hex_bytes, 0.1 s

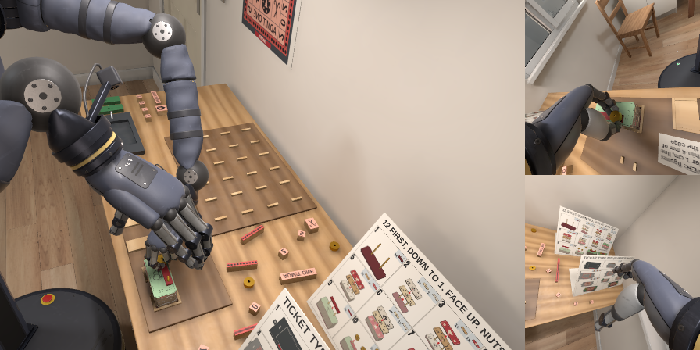R -94 416 363, 0 100 0, 98 0 -18, 96, tips 15 -12 123, 21 106 124, 4 106 125, -13 107 122, -28 104 102. L -162 808 637, 0 100 0, 47 0 88, 16, tips 15 -31 124, 24 -64 125, 7 -61 125, -11 -43 56, -22 -42 51. Base. Camera 882, 6 64 77, 100 -10 0

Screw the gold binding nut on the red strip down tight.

80080080080080080000080080080080080080080080080080080080080080080080080C8007F67EF9A4FC580081880F80B7E78098017F180B800800800800800800800800800
